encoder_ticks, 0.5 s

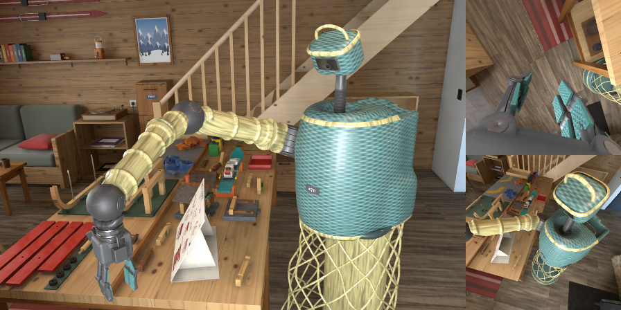R joints 114 7 49 55 131 76 -54, 963 -14 344, 0 -1 -100, -100 2 0, 51. Torso joints 712. Base. Camera 1256 795 951, -61 -72 -32, -75 66 -4
3341,2124,2605,2675,3543,2917,1431,51,712,0,0,2048

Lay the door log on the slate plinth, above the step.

3343,2127,2605,2679,3544,2916,1437,51,712,-1,0,1841
